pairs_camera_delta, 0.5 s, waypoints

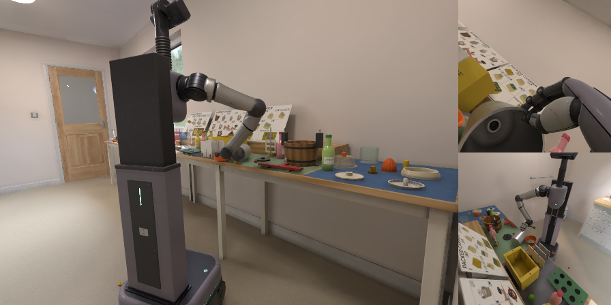R 52 -41 1351, 36 28 89, 13 -96 25, 0, tips 12 34 104, 21 43 104, 5 46 105, -9 34 51. Base. Camera 998, -3 -99 -15

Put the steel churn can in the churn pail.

position x=+16 y=-41 z=+34 rotation rx=-13.9 ry=-0.3 rz=+5.9 grip=+1 thumb thumb_x=+5 thumb_y=+29 thumb_z=-16 index index_x=-5 index_y=-11 index_z=-5 middle middle_x=-1 middle_y=-17 middle_z=-10 ring ring_x=+0 ring_y=+1 ring_z=-3 | base forward=+0 left=+0 turn_left=+0.0
